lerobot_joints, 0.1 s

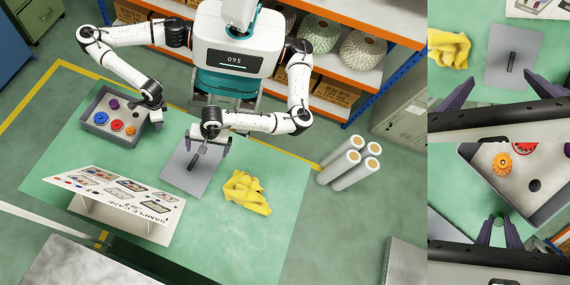R joints 93 74 -100 137 -95 84 -46, 305 -273 38, 0 0 -100, -94 -34 0, 27. L joints 92 3 -78 81 90 -102 79, 439 -45 146, 0 0 -100, 0 -100 0, 128. Torso joints 303. Base. Camera 876 -39 1171, -42 1 -91, -14 99 8
{"right_j1.pos": 92.6, "right_j2.pos": 73.6, "right_j3.pos": -100.1, "right_j4.pos": 137.3, "right_j5.pos": -95.0, "right_j6.pos": 84.2, "right_j7.pos": -46.1, "right_grip.pos": 21, "left_j1.pos": 91.8, "left_j2.pos": 3.0, "left_j3.pos": -77.9, "left_j4.pos": 81.2, "left_j5.pos": 90.0, "left_j6.pos": -102.4, "left_j7.pos": 78.5, "left_grip.pos": 100, "t1.pos": 302.5, "forward.pos": 0.0, "left.pos": 0.0, "turn_left.pos": 0.0}

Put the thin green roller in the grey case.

{"right_j1.pos": 93.4, "right_j2.pos": 73.7, "right_j3.pos": -99.3, "right_j4.pos": 137.3, "right_j5.pos": -93.6, "right_j6.pos": 85.1, "right_j7.pos": -46.2, "right_grip.pos": 0, "left_j1.pos": 91.8, "left_j2.pos": 3.0, "left_j3.pos": -77.9, "left_j4.pos": 81.3, "left_j5.pos": 90.0, "left_j6.pos": -102.4, "left_j7.pos": 78.5, "left_grip.pos": 100, "t1.pos": 302.6, "forward.pos": 0.0, "left.pos": 0.0, "turn_left.pos": 0.0}
